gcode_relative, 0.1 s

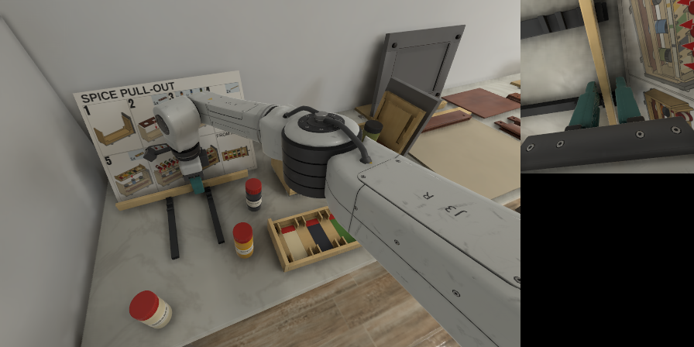R 966 200 28, 0 0 -100, 100 1 0, 26. Base. Head -20 46. Camera 518 168 501, 65 -24 -72, -34 -94 0

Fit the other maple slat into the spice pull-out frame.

G91 G1 X-0.1 Y0.3 Z0.0 A0.0 B0.0 C0.0 S0.0
